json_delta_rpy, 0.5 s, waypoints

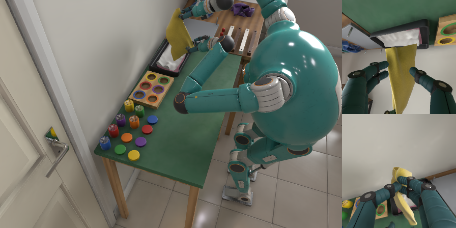R 521 -133 316, 83 -15 -53, -22 -97 -7, 0, tips 0 -3 140, 12 4 143, -12 4 146. L 447 -105 190, 71 -48 -52, 49 86 -12, 44, tips 0 31 145, 12 -30 147, -12 -30 146. Base. Camera 181 1010 1009, 21 -62 -76, -94 -33 1

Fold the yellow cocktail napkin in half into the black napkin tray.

{"right": {"rotation": {"roll": -0.1, "pitch": 0.0, "yaw": 0.0}, "thumb": {"thumb_x": 0.0, "thumb_y": 19.3, "thumb_z": -12.8}, "index": {"index_x": 0.0, "index_y": -15.3, "index_z": -8.2}, "middle": {"middle_x": 0.0, "middle_y": -22.6, "middle_z": -13.0}}, "left": {"position": {"x": -0.1, "y": 0.2, "z": -0.1}, "thumb": {"thumb_x": 0.0, "thumb_y": 0.7, "thumb_z": 0.2}, "index": {"index_x": 0.0, "index_y": 0.2, "index_z": -0.1}, "middle": {"middle_x": 0.0, "middle_y": 0.1, "middle_z": 0.1}}, "base": {"forward": 0.1, "left": 0.0, "turn_left": 0.0}}
